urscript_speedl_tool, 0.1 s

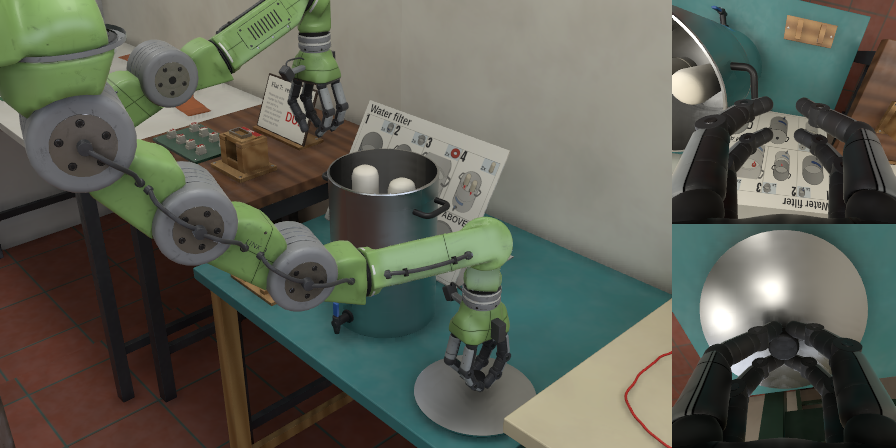R 206 840 1017, 0 100 0, 86 0 51, 3, tips 19 -9 145, 18 10 146, -18 7 145, -18 -7 146. L -51 545 1415, 0 100 0, -75 0 66, 22, tips 18 19 146, 18 -19 147, -18 -19 146, -18 19 146. Base. Camera 886, -1 47 88, 100 3 0

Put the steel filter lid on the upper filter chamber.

speedl(in_tool([0.000, 0.000, 0.000, 0.00, 0.00, 0.00]), a=5) # right
rq_move(255) # right
set_thumb([0.001, -0.009, 0.011]) # right
set_index([0.000, 0.014, 0.008]) # right
set_middle([0.000, 0.017, 0.007]) # right
set_ring([0.000, -0.015, 0.016]) # right
speedl(in_tool([0.000, 0.000, 0.000, 0.00, 0.00, 0.00]), a=5) # left
rq_move(212) # left
set_thumb([0.000, 0.000, 0.000]) # left
set_index([0.000, 0.000, 0.000]) # left
set_middle([0.000, 0.000, 0.000]) # left
set_ring([0.000, 0.000, 0.000]) # left
set_base([0.000, 0.000, 0.00])
